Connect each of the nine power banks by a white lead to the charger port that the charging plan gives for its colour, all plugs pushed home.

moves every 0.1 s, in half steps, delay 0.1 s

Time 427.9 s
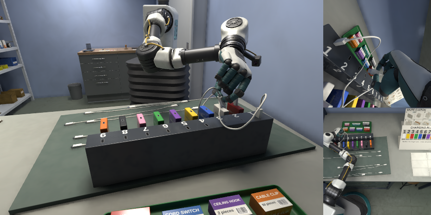C523 R532543362442577475525488404004t518533607i519560609m506545563r490543556l478542551e489527442

R507514497497498516500
R504508501
hold
hold
hold
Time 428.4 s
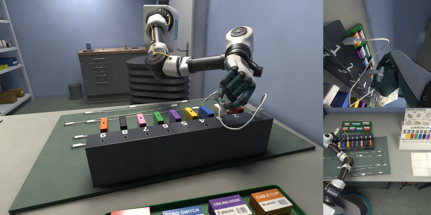C523 R533546361437573473527488404004t518533607i519560609m506545563r490543556l478542551e495532444

hold
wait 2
R500496500501500506500
R502498498504500513500
R504500499506500521500
R506502499505500525500
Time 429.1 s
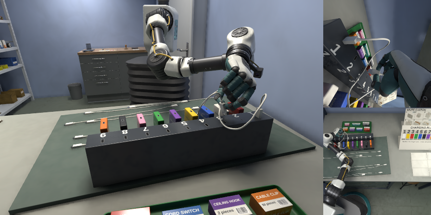C523 R533546360433570475527492404004t518533607i519560609m506545563r490543556l478542551e501534446

R508506501503500525500
R507510503500500522500
R504510503499500518500
R502508502498500512500
hold
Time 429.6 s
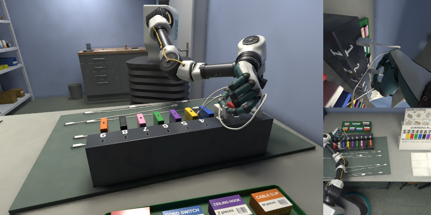C523 R534548360421556476528499404004t518533607i519560609m506545563r490543556l478542551e511537450

hold
R497496504
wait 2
R497498504
R497500504
R497502504
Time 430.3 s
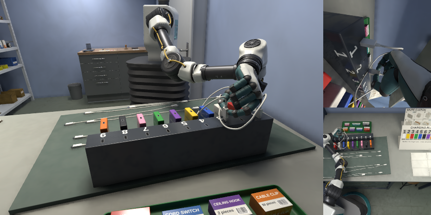C523 R534549360420555476528499404004t518533607i519560609m506545563r490543556l478542551e511537450

hold
R497500504i505477482
hold
R500500502
R500498502
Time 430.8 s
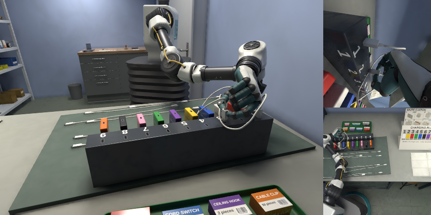C523 R534550360420555476528499404004t518533607i518560609m506545563r490543556l478542551e510537450

hold
hold
R497498504
R497500504
hold
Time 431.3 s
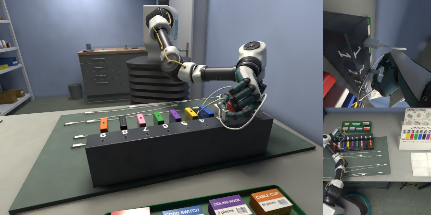C523 R534550360420555476528499404004t518533607i518560609m506545563r490543556l478542551e510538450

hold
hold
R499502504498500500500
R499502504496500499500
R499502504496500499500
hold
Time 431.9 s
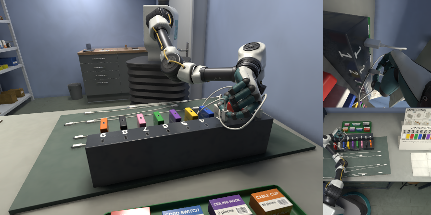C523 R534551360420555475528497404004t518533607i518560609m506545563r490543556l478542551e510538450

R499502504
hold
hold
R499504504
R499506504
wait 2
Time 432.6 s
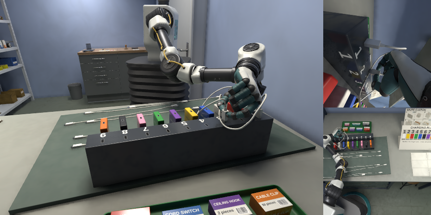C523 R534551360420555474528496404004t517534607i518560609m506545563r490543556l478542551e510538451

R499508504
hold
hold
hold
hold
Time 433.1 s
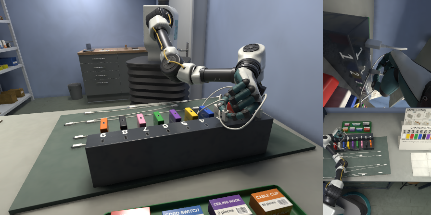C523 R534551360420555474528496404004t517534607i518560609m506545563r490543556l478542551e510538451

R499506506
R499508506
hold
R497510504
hold
hold
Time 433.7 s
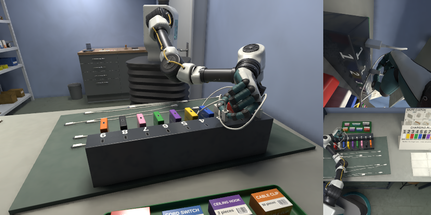C523 R534552360420555474528496404004t517534607i518560609m506545563r490543556l478542551e510538451

R499504504
hold
hold
hold
hold
hold
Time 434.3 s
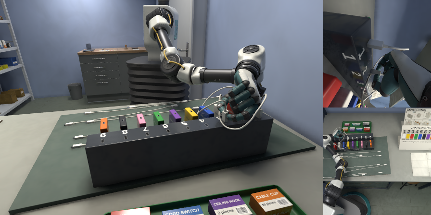C523 R534552360420555475528496404004t517534607i518560609m506545563r490543556l478542551e510538451

hold
R497506504
hold
R497508504
hold
R499508504t504523485
R499510504
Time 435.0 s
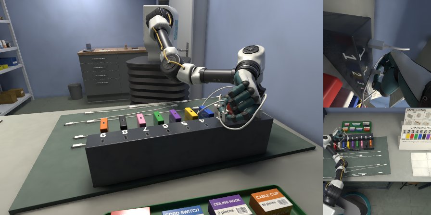C523 R534552360420555474528496404004t516534607i518560609m506545563r490543556l478542551e510538451

hold
hold
hold
R499498504500500500500
R499500504t504518490i504481487
R497502504t501507497i501493496
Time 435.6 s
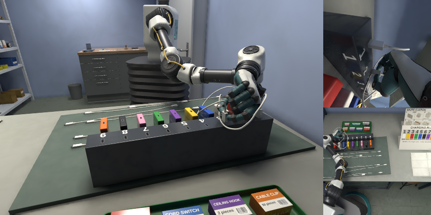C523 R534552360421555474528496404004t516534607i518560609m506545563r490543556l478542551e510539451

R497502506t500499500i500501500
Rt500497500i500503500
Rt500494500i500505500
Rt501493500i499506499m500499505r500500503l500498504
Rt501497500i499504499m500499506r500499504l500499503
